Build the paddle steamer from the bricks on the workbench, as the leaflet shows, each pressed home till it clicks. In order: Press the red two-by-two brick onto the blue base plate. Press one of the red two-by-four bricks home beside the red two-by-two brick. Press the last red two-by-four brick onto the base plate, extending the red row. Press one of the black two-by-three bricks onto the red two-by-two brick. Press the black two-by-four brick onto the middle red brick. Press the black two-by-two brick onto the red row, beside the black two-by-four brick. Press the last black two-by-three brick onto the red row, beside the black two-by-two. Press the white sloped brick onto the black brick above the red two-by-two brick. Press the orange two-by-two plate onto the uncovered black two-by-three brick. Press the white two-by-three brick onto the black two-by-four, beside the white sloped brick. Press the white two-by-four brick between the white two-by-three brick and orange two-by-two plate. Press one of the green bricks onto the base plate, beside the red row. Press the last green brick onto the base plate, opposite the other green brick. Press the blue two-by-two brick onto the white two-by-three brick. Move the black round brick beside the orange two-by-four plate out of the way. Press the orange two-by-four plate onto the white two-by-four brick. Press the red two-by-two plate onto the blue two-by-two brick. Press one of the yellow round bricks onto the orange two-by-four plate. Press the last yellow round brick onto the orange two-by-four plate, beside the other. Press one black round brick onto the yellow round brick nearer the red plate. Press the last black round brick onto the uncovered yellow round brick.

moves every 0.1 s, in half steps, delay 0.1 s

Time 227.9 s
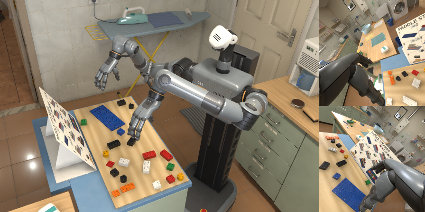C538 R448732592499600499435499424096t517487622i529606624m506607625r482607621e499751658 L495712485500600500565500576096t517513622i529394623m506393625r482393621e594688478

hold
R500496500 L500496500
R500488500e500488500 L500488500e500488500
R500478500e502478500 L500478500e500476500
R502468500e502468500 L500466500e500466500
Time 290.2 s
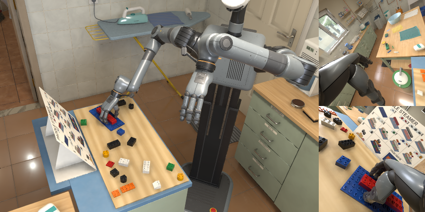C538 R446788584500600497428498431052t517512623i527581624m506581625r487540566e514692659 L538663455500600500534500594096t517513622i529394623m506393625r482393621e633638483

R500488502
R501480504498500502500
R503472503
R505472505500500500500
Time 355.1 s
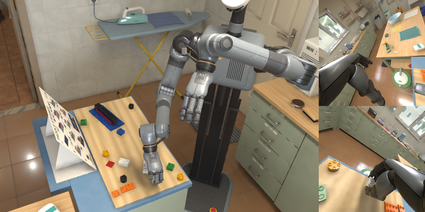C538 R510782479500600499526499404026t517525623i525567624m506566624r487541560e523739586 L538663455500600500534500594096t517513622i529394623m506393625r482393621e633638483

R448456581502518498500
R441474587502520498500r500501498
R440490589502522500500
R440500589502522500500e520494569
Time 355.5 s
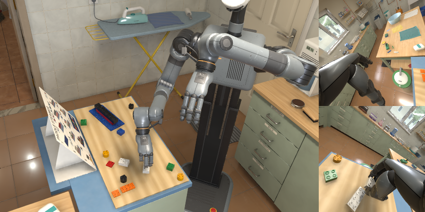C538 R499773496501600499512499401026t517525623i525567624m506566624r487541557e522739600 L538663456500600500534500594096t517513622i529394623m506393625r482393621e633638483

R440502589500522500500r500502499e523492567
R440502589500522500500e523490565
R440500591502522500500
R440500591502522498500
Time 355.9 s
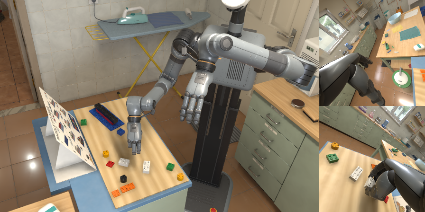C538 R486774516501600499496499400026t517525623i525567624m506566624r486543556e527738615 L538663455500600500534500594096t517513622i529394623m506393625r482393621e633638483

R440502589500522498500
R440502589500522500500
R442500589502522500500
R442500591502522500500
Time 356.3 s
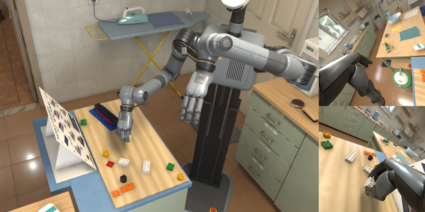C538 R473774535501600499479499402026t517525623i525567624m506566624r486543556e531734627 L538663455500600500534500594096t517513622i529394623m506393625r482393621e633638483

R442502591500522500500e519484531
R440502589500522500500e516486527
R440502589500522500500e510484525
R440502591502520500500e505484523
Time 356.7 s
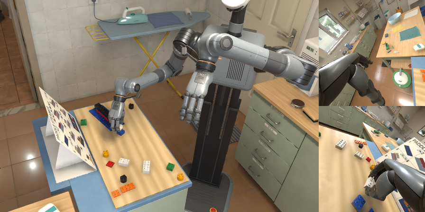C538 R460774555502600498463499407026t517525623i525567624m506566624r486543556e534730634 L538663455500600500534500594096t517513622i529394623m506393625r482393621e633638483

R442502591502520500500
R442500589500522500500
R442500589500522500500
R440500591500522500500
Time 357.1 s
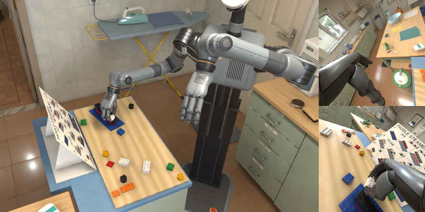C538 R447774574502600498449499414026t517525623i525567624m506566624r486543556e535727639 L538663455500600500534500594096t517513622i529394623m506393625r482393621e633638483

R440502591500522500500
R442502589500522500500
R445500584502520500500
R449500577502520500500
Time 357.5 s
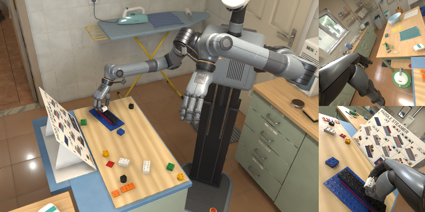C538 R436774591502600497437499422026t517525623i525567624m506566624r486543556e533724642 L538663455500600500534500594096t517513622i529394623m506393625r482393621e633638483

R459500562500516500500
R468500550500512500500
R479502533500508502500
R489504517
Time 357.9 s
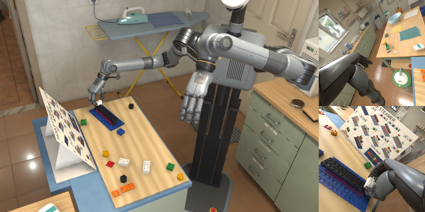C538 R426774607502600497428500431026t517525623i525567624m506566624r486543556e529722644 L538663455500600500534500594096t517513622i529394623m506393625r482393621e633638483

R495508507500502500500
R498510502
hold
hold
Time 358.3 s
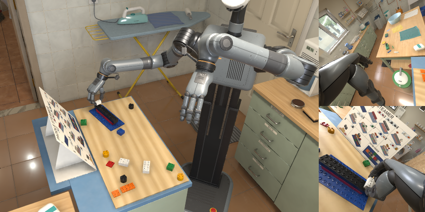C538 R425775608502600497427499432026t517525623i525567624m506566624r486543556e528722643 L538663455500600500534500594096t517513622i529394623m506393625r482393621e633638483

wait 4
Rt503531489m500483492
hold
hold
R502504500502500502500
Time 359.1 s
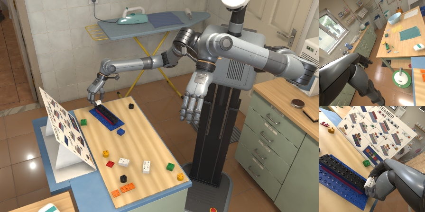C538 R425775608502600497427499432026t517525623i525567624m506566624r486543556e528722643 L538663455500600500534500594096t517513622i529394623m506393625r482393621e633638483

R504506501503500503500
R504506501503498503500
R502506502501498504500
R500506502
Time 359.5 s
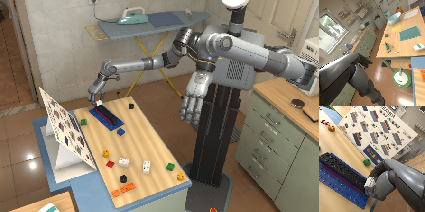C538 R426777608500600499427499431026t517525623i525567624m506566624r486543556e529722643 L538663455500600500534500594096t517513622i529394623m506393625r482393621e633638483

R500506502
R500504500
R500504498
R500506498
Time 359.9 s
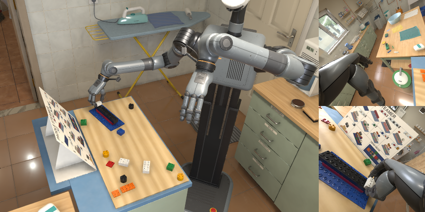C538 R426778608499600499428498431026t517525623i525567624m506566624r486543556e530723643 L538663455500600500534500594096t517513622i529394623m506393625r482393621e633638483

R500508500
R500512500
R500518500
R500522500
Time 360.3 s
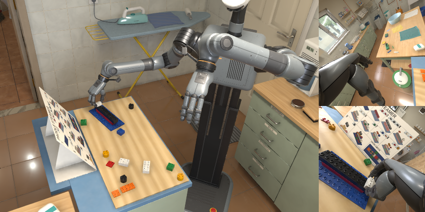C538 R426779608498600499428498431026t517525623i525567624m506566624r486543556e529723642 L538662455500600500534500594096t517513622i529394623m506393625r482393621e633638483

R500524500
hold
R500522500t504532489m500485495
hold
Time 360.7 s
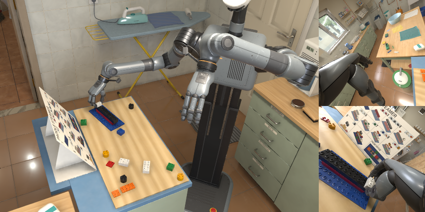C538 R426779608498600499428498431025t516525623i525567624m506566624r486543556e529723642 L539662456500600500534500594096t517513622i529394623m506393625r482393621e633638483

hold
R500518500t502517496i499493498m500492497
R500512500t500499500i500499500m500499500
R500508500i500501500m500501500 L494500499
R500502500t500499500i500502500m500501500 L496500499
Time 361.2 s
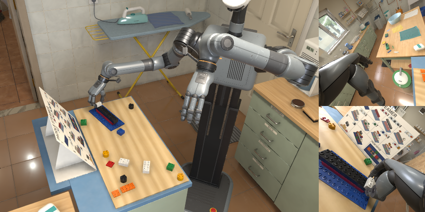C538 R426779608498600499428498431028t516523623i525567624m506567624r486543556e529723642 L538663455500600500534500594096t517513622i529394623m506393625r482393621e633638483

R500496502t500499500i500502500m500502500 L498500500
R502490502t500499500i500503500m500503500
R502486502t500493500i501508501m500510500r500498504
R500480502t500490500i501511500m500512500r500499505
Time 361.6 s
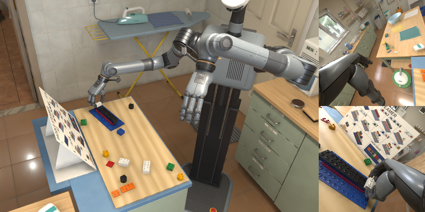C538 R426779608499600499428498431033t516521623i526570624m506570624r486543556e529723643 L538663455500600500534500594096t517513622i529394623m506393625r482393621e633638483

R500470500t500492500i501509500r500499505
R500464500r500499506e501498504
R500468500i500502500
R500476500r500499504
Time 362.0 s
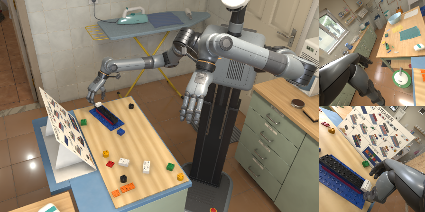C538 R426772608499600499428498431052t516512624i527580624m506581624r487541563e530722644 L538663455500600500534500594096t517513622i529394623m506393625r482393621e633638483

R500488500t501500500r500499503
R500496500
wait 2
Ri500502500
Rt500495501i501508502m500490497
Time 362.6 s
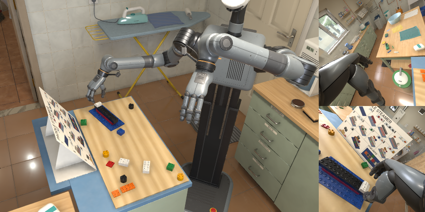C538 R426770608499600499428498431053t517512623i527581625m506581624r487540567e529722644 L538663455500600500534500594096t517513622i529394623m506393625r482393621e633638483

Rt499486501i501514502m500471480
Rt500480499i502519499m500465461
Rt500481497i501516497m500475457
Rm500490474
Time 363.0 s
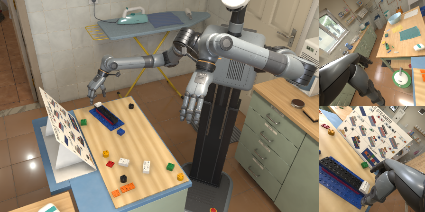C538 R426770608499600499428498431060t517496624i528598626m506548595r487540567e529722644 L538663455500600500534500594096t517513622i529394623m506393625r482393621e633638483

hold
Rm500500495
hold
Rt500508502i499494502m500501497
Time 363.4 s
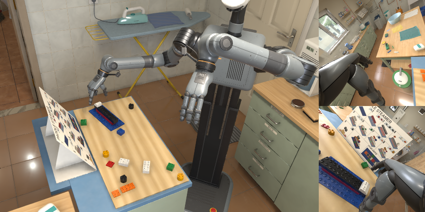C538 R426770608499600499428498431070t517488622i529605623m506543576r487540567e529722644 L538663455500600500534500594096t517513622i529394623m506393625r482393621e633638483

R504500491500498500500t500515502i499487502
R507500478500496500500t500517497i498484499
R512500454500490500500t500514493i499489497
R519500430500484500500t500512487i499491491
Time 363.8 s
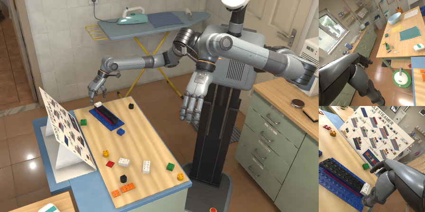C538 R427770605499600499429498429047t517504622i527590624m506544575r487540567e530722644 L538663456500600500534500594096t517513622i529394623m506393625r482393621e633638483

R525498410500480500500t500511487i499489485
R527498400500478500500t500504493i499490487
R528498395500476500500t500503496i500497493
R530498395500476500500t500500499i500501500
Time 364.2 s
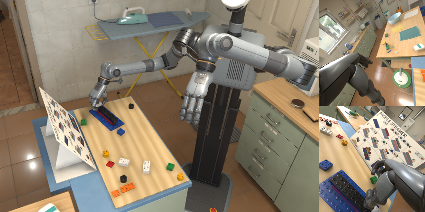C538 R432770585499600499441499419029t517515609i527577609m506544575r487540567e528724641 L538663455500600500534500594096t517513622i529394623m506393625r482393621e633638483

R530500395500476500500t501507498i500496499m500500498r500500498
R528500395500476500500t500501500i500499500m500499500r500501500
R528498395500478500500t501504499i500496498m500500499r500500499
R530498397500478500500t500498500i500501500m500500501r500500501
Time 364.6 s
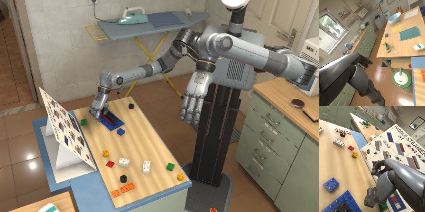C538 R438770563499600499456499410025t517518608i527575609m506544574r487540566e522726635 L538663456500600500534500594096t517513622i529394623m506393625r482393621e633638483

R530498395500476500500
R530500395500476500500
R528500395498476500500
R528500397498476498500e468512439
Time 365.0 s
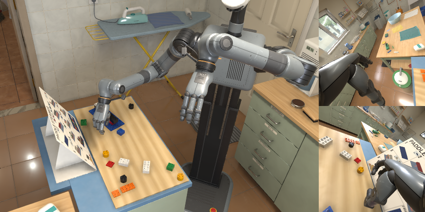C538 R445770540499600500472500404027t517517607i527576609m506544575r487540567e514729626 L538663455500600500534500594096t517513622i529394623m506393625r482393621e633638483

R528498397500478500500
R530498395500478500500
R530498395500476500500
R530498397500476500500
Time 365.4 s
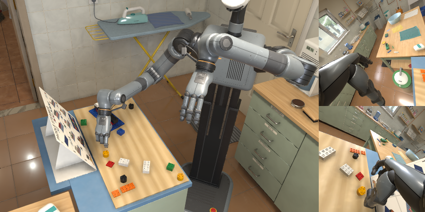C538 R451770517500600500489500401027t517517607i527576609m506544575r487540567e507730613 L538663455500600500534500594096t517513622i529394623m506393625r482393621e633638483

R530498397498476500500
R530500395498476500500
R528498395498478500500
R528500397500478500500
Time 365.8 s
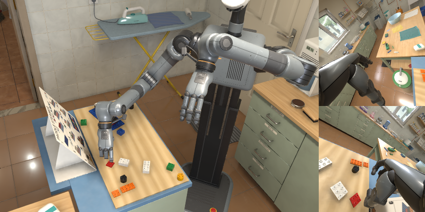C538 R457770494500600500507500400027t517517607i527576609m506544575r487540567e500729596 L538663455500600500534500594096t517513622i529394623m506393625r482393621e633638483

R529510399500476500500
R529524401498478500500
R526540412498482502500
R519552430498484502500
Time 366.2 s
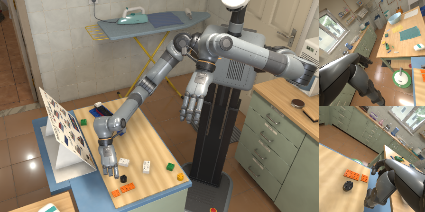C538 R463774473501600500524500403027t517517607i527576609m506544575r487540567e497725575 L538663455500600500534500594096t517513622i529394623m506393625r482393621e633638483

R514552452498488500500
R510546469498494500500
R507534484
R501518494
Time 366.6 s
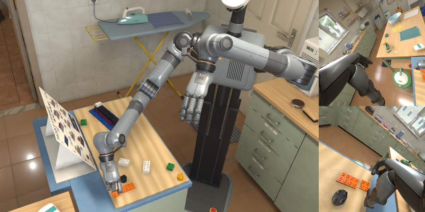C538 R466784463500600500531500405027t517517607i527576609m506544575r487540567e499720561 L538663455500600500534500594096t517513622i529394623m506393625r482393621e633638483

R500508500
R500502502500498500500
hold
hold
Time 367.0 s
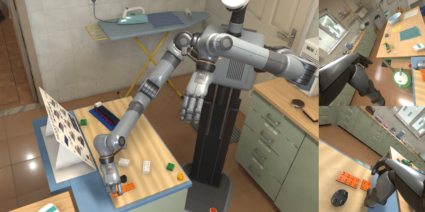C538 R466786463500600500532500405027t517517607i527576609m506544575r487540567e500720559 L538663455500600500534500594096t517513622i529394623m506393625r482393621e633638483

hold
R500512500500502500500
R500524500
R502536498500502500500
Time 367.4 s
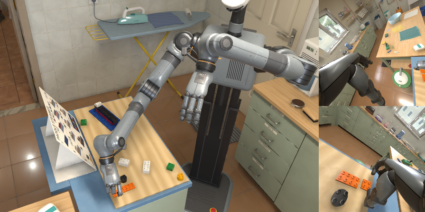C538 R466788463500600500531500405027t517517607i527576609m506544575r487540567e500719559 L538663455500600500534500594096t517513622i529394623m506393625r482393621e633638483

R501540496
R502532498
R500520500
hold
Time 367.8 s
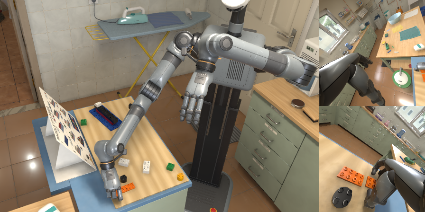C538 R466795462500600500530500405027t517517607i527576609m506544575r487540567e502718554 L538663455500600500534500594096t517513622i529394623m506393625r482393621e633638483

R500502502
hold
hold
Rt500503500i500497500
Rt500505500i500495500
